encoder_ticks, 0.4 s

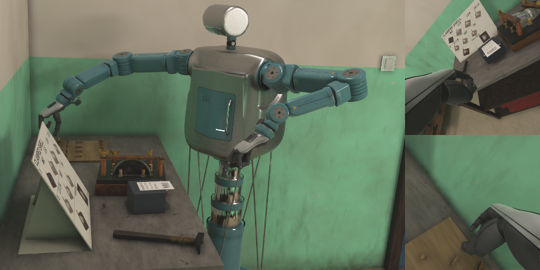R joints 80 70 -91 77 63 -43 42, 546 -539 945, 0 0 -100, 93 -37 0, 16, tips 15 25 124, 15 68 125, 6 44 74. L joints 33 97 -49 131 61 -37 33, 379 359 988, 0 0 -100, -95 30 0, 0, tips 33 -78 95, 29 -110 121, 5 -40 64. Torso joints 357. Base. Camera 1661 1331 1535, -72 -65 -26, -68 73 6
2953,2848,1009,2919,2768,1562,2530,16,15,25,124,15,68,125,6,44,74,2429,3156,1489,3538,2741,1631,2423,0,33,-78,95,29,-110,121,5,-40,64,357,0,0,2048

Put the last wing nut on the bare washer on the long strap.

2880,2965,1013,2882,3000,1697,2211,16,16,25,124,15,69,126,6,44,74,2429,3156,1490,3537,2742,1630,2423,0,33,-78,95,29,-110,121,5,-40,64,357,0,0,2048
